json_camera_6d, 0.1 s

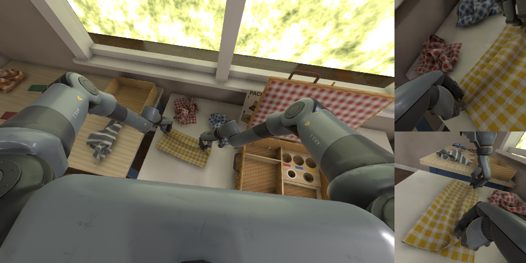R 44 97 859, -8 73 68, -87 -38 30, 0, tips 18 51 119, 24 57 124, 6 53 123, -14 43 56. L -197 3 912, -21 68 71, -58 49 -65, 0, tips 16 -44 121, 24 -58 125, 6 -50 121, -14 -42 56. Base. Head 6 63. Camera 1600, 0 -45 -89
{"right": {"position": [0.044, 0.097, 0.859], "rotation": [-0.482, 0.570, -0.666, -0.872, -0.383, 0.303], "gripper": 0.000, "thumb": [0.018, 0.051, 0.119], "index": [0.024, 0.057, 0.124], "middle": [0.006, 0.053, 0.123], "ring": [-0.014, 0.043, 0.056]}, "left": {"position": [-0.197, 0.003, 0.912], "rotation": [0.786, 0.548, -0.288, -0.581, 0.494, -0.646], "gripper": 0.000, "thumb": [0.016, -0.044, 0.121], "index": [0.024, -0.058, 0.125], "middle": [0.006, -0.050, 0.121], "ring": [-0.014, -0.042, 0.056]}, "base": [0.000, 0.000, 0.000], "head": [0.101, 1.098]}

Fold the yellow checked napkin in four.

{"right": {"position": [0.043, 0.098, 0.858], "rotation": [-0.482, 0.571, -0.664, -0.872, -0.384, 0.303], "gripper": 0.000, "thumb": [0.021, 0.070, 0.108], "index": [0.023, 0.040, 0.117], "middle": [0.006, 0.040, 0.116], "ring": [-0.013, 0.043, 0.057]}, "left": {"position": [-0.197, 0.003, 0.912], "rotation": [0.786, 0.549, -0.286, -0.581, 0.496, -0.645], "gripper": 0.000, "thumb": [0.019, -0.056, 0.116], "index": [0.024, -0.047, 0.121], "middle": [0.006, -0.048, 0.120], "ring": [-0.013, -0.042, 0.057]}, "base": [0.000, 0.000, 0.000], "head": [0.100, 1.098]}
